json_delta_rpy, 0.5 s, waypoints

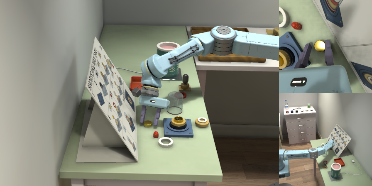R 756 182 19, 17 54 -82, 95 -32 -1, 39. Camera 753 1462 782, 1 -89 -46, -100 -2 1

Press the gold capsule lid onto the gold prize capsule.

{"arm": {"position": {"x": -1.2, "y": -0.2, "z": 0.0}, "grip": 0.35}}
